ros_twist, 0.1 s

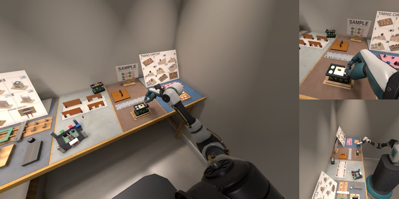R 536 -287 104, 15 54 -83, 99 -15 8, 0, tips 15 39 124, 16 53 125, 6 45 62, -10 42 56, -22 42 51. Base. Head -30 38. Camera 106 -48 566, 63 -39 -67, -50 -87 4

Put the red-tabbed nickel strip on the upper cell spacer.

twist: {linear: {x: -0.003, y: 0.001, z: -0.012}, angular: {x: -0.25, y: 0.00, z: 0.05}}
gripper: {position: 0.000}
thumb: {thumb_x: 0.000, thumb_y: 0.000, thumb_z: 0.000}
index: {index_x: 0.000, index_y: 0.000, index_z: 0.000}
middle: {middle_x: 0.000, middle_y: 0.000, middle_z: 0.000}
ring: {ring_x: 0.000, ring_y: 0.000, ring_z: 0.000}
little: {little_x: 0.000, little_y: 0.000, little_z: 0.000}
cmd_vel: {linear: {x: 0.000, y: 0.000}, angular: {z: 0.00}}
head: {pan: 0.00, tilt: 0.00}
